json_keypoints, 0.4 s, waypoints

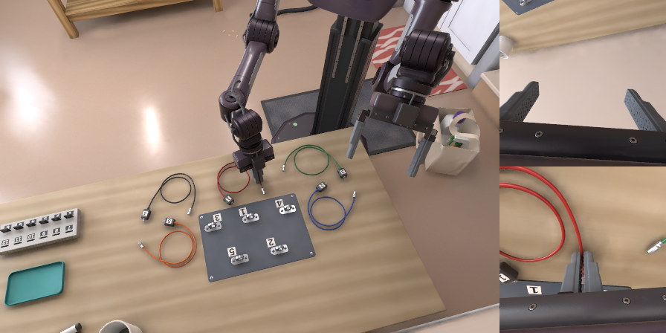R 580 -10 19, 15 23 -96, -85 53 0, 3. L 584 281 357, 70 10 -71, -25 96 -12, 110. Camera 995 268 908, -42 -31 -85, -53 85 -5
{"right": {"points": [562.8, -38.0, 134.5, 590.1, -16.5, 19.1, 570.5, -4.2, 19.1]}, "left": {"points": [500.2, 269.6, 442.2, 567.9, 343.4, 349.5, 600.6, 218.6, 365.1]}}

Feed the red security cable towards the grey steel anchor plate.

{"right": {"points": [622.1, -39.8, 148.1, 650.1, -19.2, 32.8, 633.6, -7.2, 32.8]}, "left": {"points": [501.0, 269.9, 441.8, 568.6, 343.7, 349.0, 601.3, 218.8, 364.6]}}
